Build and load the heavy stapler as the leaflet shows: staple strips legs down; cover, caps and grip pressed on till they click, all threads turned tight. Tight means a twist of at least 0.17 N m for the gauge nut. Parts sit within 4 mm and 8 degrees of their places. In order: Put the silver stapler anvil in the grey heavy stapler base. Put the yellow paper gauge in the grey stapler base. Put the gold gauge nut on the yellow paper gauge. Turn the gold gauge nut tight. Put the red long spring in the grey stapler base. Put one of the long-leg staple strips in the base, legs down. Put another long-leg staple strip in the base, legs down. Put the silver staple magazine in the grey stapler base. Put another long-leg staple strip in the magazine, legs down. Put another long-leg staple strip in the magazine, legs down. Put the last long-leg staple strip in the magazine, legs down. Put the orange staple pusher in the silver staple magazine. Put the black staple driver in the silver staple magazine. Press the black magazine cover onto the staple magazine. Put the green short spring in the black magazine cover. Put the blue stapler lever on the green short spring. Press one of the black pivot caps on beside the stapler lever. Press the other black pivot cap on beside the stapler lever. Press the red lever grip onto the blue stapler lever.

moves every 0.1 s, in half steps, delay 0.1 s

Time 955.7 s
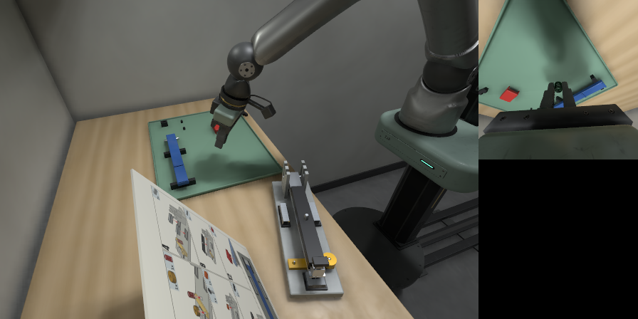C538 R486599391470595510466499406015e581495387

R567488404502496499500
R567488404500496500500e559486455
R567488404500496500500
R566488402500496500500
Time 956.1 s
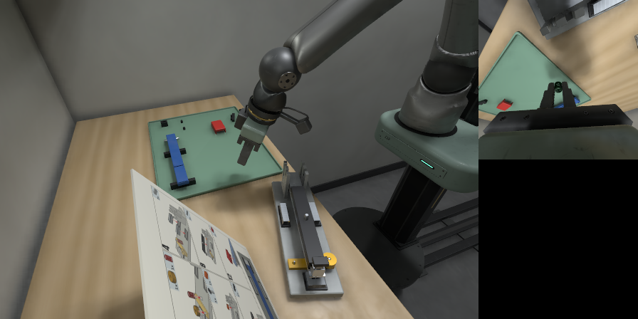C538 R501596370470595510469500405015e594491377

R567488404499496498500
R567488404499496498500
R566488405500496500500
R561490413
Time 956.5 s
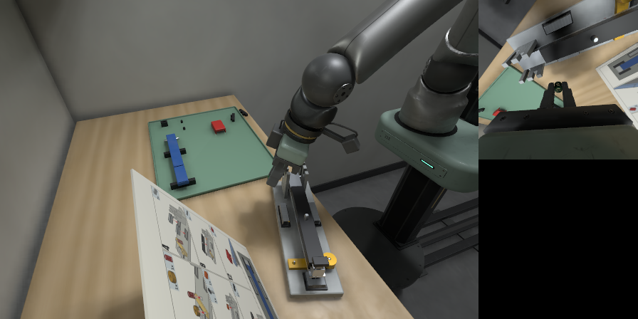C538 R516593349470595508472500404015e606489370

R553494426500498500500
R537504447
R522508467500498500500
R510506485
